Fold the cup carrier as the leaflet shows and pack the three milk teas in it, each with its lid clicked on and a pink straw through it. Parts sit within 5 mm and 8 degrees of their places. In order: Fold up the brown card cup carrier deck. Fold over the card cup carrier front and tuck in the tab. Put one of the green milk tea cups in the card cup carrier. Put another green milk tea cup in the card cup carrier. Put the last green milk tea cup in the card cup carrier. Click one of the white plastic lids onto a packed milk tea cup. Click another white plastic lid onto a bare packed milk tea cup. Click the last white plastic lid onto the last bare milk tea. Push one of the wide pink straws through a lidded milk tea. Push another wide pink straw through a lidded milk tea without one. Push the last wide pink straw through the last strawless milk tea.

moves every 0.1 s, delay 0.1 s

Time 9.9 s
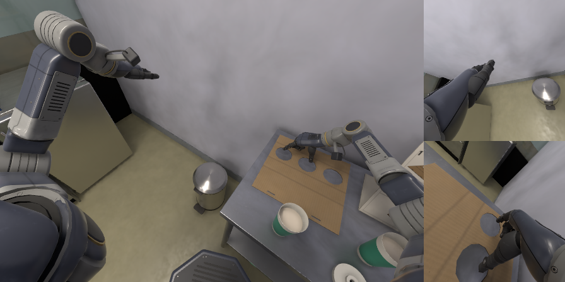C550 R593654358500600504417498555072t515488623i515605624m506544574r490540566l478539560e606590270 L440580362500600500479500402028t555396574i526359600m505346602r482355597l460375583e391579296

hold
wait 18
Rt500508502i500486502 L505489498500503501500i501497497
Rt500512501i500483498 L513480497500508502500
Ri500484496 L527483495499516503500i501496495
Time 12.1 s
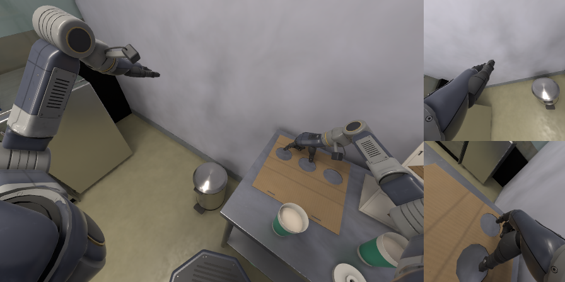C550 R593653358500600504417498555065t515491624i515598625m506544574r490540566l478539560e607590270 L442577362499600500475499403029t555396574i527357598m505346602r482355597l460375583e392578297

Rt500510499i500488487 L538493492498523504500i500498498
Rt500509494i501488485 L543498492498526505500i500500499
Rt500512487i501490488 L544499492499527505500i499500500e518490520
Rt500512484i500497494 L543499491499527505500i500499499
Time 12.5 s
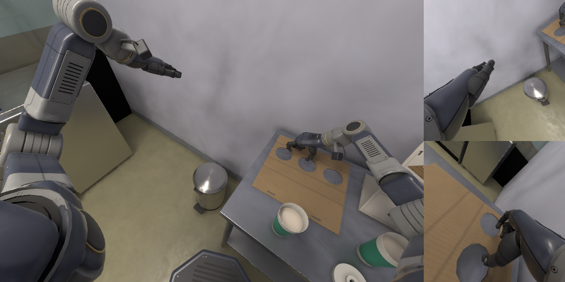C550 R593654358500600504417498555040t515506622i516578611m506544574r490540566l478539560e606590270 L458574360492600498444494417030t555396574i527356597m505346602r483355597l460375583e398573305

Rt501510487i500499498 L542499491498526505500i500499498
Rt500506498i501495499m500500499r500500499l501501499 L543500491498526505500i501499498
Rt500501498i500499500m500499500r500501500l501500500 L543500492499527504500
Rt500503498i501497499m500500499r500501500 L543500491499527504500i500501501
